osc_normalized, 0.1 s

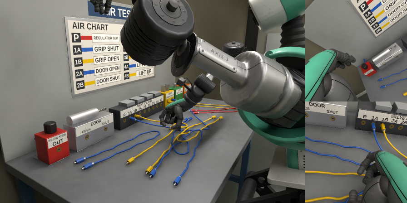R 436 23 70, 4 43 -90, 95 -30 -10, 20, tips 17 22 107, 17 71 108, 7 43 74, -10 40 66, -21 39 59. L 470 239 487, 0 0 -100, -100 0 0, 96, tips 15 12 123, 21 -106 124, 4 -106 125, -13 -107 122, -28 -104 102. Base. Camera 39 727 404, 54 -80 -27, -83 -56 0

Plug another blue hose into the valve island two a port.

[-0.047, 0.141, -0.004, 0.003, -0.024, 0.103, 0.57, 0.000, 0.000, 0.000, 0.000, 0.000, 0.000, 0.000, 0.000, 0.000, 0.000, 0.000, 0.000, 0.000, 0.000, 0.000, 0.000, 0.000, 0.000, 0.000, 0.000, 0.000, -1.00, 0.000, 0.000, 0.000, 0.000, 0.000, 0.000, 0.000, 0.000, 0.000, 0.000, 0.000, 0.000, 0.000, 0.000, 0.000, 0.000, 0.000, 0.000]
